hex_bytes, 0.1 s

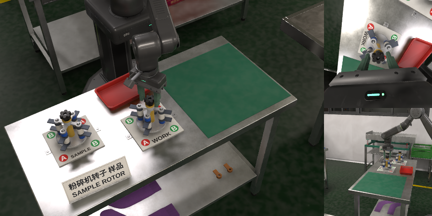R -72 955 928, 0 100 0, -85 0 52, 47. Base. Camera 1802, -2 73 68, 100 3 0

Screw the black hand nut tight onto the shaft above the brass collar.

803804803800800800EE8800800800
